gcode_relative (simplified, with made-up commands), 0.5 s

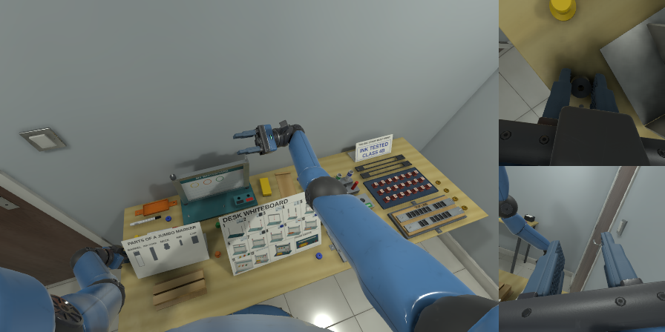R 599 32 493, -39 90 19, 82 25 52, 45. L 375 530 19, 30 -16 -94, -46 -89 0, 27. Base. Head 0 52. Camera 106 0 998, 62 0 -78, 0 -100 0

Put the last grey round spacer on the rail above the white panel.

T2 G91 G1 X0.2 Y0.6 Z20.2 A0.0 B0.0 C0.0 S13.7
